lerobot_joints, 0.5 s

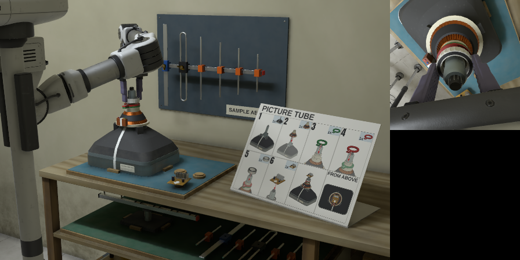R joints 27 106 -88 82 105 -94 -20, 792 150 260, 1 -1 -100, 97 -24 1, 49. Torso joints 586. Camera -603 -1188 632, 77 59 -25, 60 -80 0
{"j1.pos": 27.1, "j2.pos": 106.3, "j3.pos": -88.2, "j4.pos": 82.4, "j5.pos": 105.4, "j6.pos": -94.2, "j7.pos": -20.0, "grip.pos": 45, "t1.pos": 586.4}

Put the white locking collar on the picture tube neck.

{"j1.pos": 27.1, "j2.pos": 110.2, "j3.pos": -92.7, "j4.pos": 82.4, "j5.pos": 110.0, "j6.pos": -90.4, "j7.pos": 46.2, "grip.pos": 35, "t1.pos": 584.9}
